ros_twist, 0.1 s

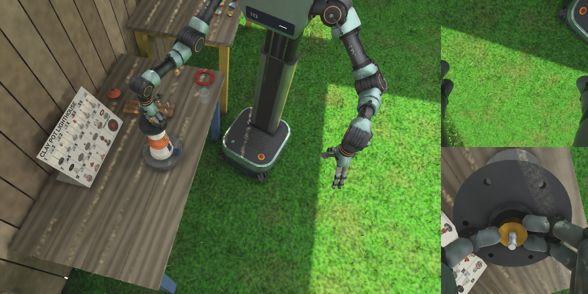R 661 -270 296, 0 0 -100, 8 100 0, 21, tips 0 -22 129, 12 16 131, -12 16 131. L 467 512 338, 1 -1 -100, -83 -56 0, 126, tips 0 79 143, 12 -78 144, -12 -78 144. Base. Camera 1168 414 1444, -42 -26 -87, -54 84 0

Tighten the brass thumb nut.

right_twist: {linear: {x: 0.005, y: 0.000, z: -0.002}, angular: {x: 0.00, y: 0.00, z: -2.09}}
right_gripper: {position: 0.006}
right_thumb: {thumb_x: 0.000, thumb_y: 0.014, thumb_z: -0.002}
right_index: {index_x: 0.000, index_y: -0.019, index_z: -0.011}
right_middle: {middle_x: 0.000, middle_y: -0.020, middle_z: -0.011}
left_twist: {linear: {x: 0.000, y: 0.000, z: 0.000}, angular: {x: 0.00, y: 0.00, z: 0.00}}
left_gripper: {position: 0.126}
left_thumb: {thumb_x: 0.000, thumb_y: 0.000, thumb_z: 0.000}
left_index: {index_x: 0.000, index_y: 0.000, index_z: 0.000}
left_middle: {middle_x: 0.000, middle_y: 0.000, middle_z: 0.000}
cmd_vel: {linear: {x: 0.000, y: 0.000}, angular: {z: 0.00}}
